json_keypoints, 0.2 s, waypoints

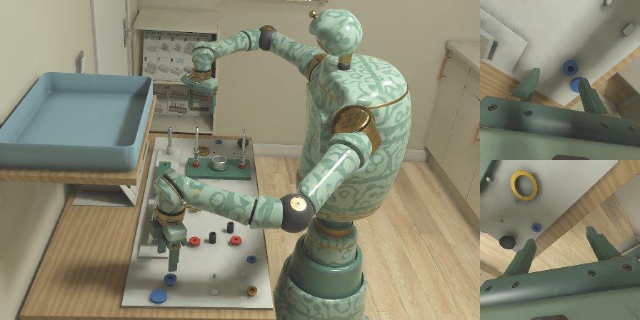R 480 -346 143, -1 -1 -100, 86 -51 0, 84. L 550 437 80, 6 2 -100, -42 91 -1, 66. Base. Camera 474 1469 964, -7 -86 -50, -100 5 7
{"right": {"points": [480.8, -345.1, 262.6, 435.0, -319.3, 142.8, 524.6, -372.3, 142.4]}, "left": {"points": [542.7, 434.4, 200.2, 531.9, 475.5, 80.1, 568.1, 398.0, 80.8]}, "base": [0.0, 0.0, 0.000]}

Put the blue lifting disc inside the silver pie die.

{"right": {"points": [481.1, -345.1, 262.8, 435.3, -319.3, 143.0, 524.9, -372.4, 142.6]}, "left": {"points": [558.3, 481.8, 195.0, 540.1, 520.6, 75.1, 581.2, 445.6, 75.1]}, "base": [-0.1, 0.0, 0.000]}
